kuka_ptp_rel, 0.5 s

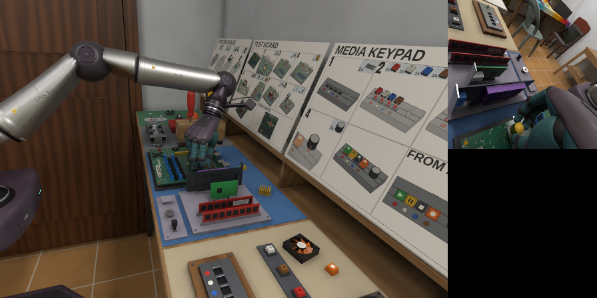R joints -18 53 -33 50 -2 107 129, 598 -40 49, 0 -1 -100, -75 -66 1, 12, tips 15 33 124, 24 62 125, 6 58 125, -10 43 56, -22 41 51. Torso joints 506. Base. Camera 404 -673 372, 34 86 -38, 94 -34 6

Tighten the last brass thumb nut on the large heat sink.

PTP_REL {A1 -0.35, A2 -0.37, A3 0.02, A4 0.66, A5 -0.50, A6 -0.65, A7 -0.70}
GRIP(21.5)
SET_thumb({thumb_x 0.4, thumb_y -4.1, thumb_z 0.2})
SET_index({index_x 0.3, index_y 3.8, index_z 0.0})
SET_middle({middle_x 0.0, middle_y 6.8, middle_z -0.2})
SET_ring({ring_x 0.4, ring_y -1.0, ring_z 3.5})
SET_little({little_x -0.2, little_y -0.7, little_z 2.2})
